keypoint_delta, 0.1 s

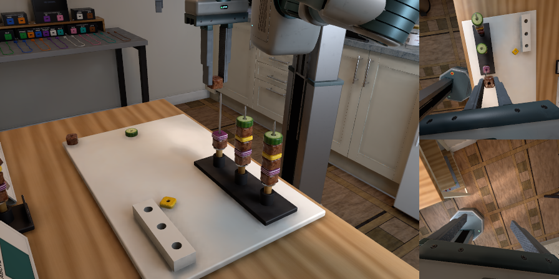R -213 202 1632, 0 100 0, -8 0 100, 128. L 15 243 777, -1 100 0, -84 -1 -55, 30. Base. Camera 496, 1 46 89, 100 -1 0

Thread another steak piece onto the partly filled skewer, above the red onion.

R499500500 L513499497506501502499500497 B500500500
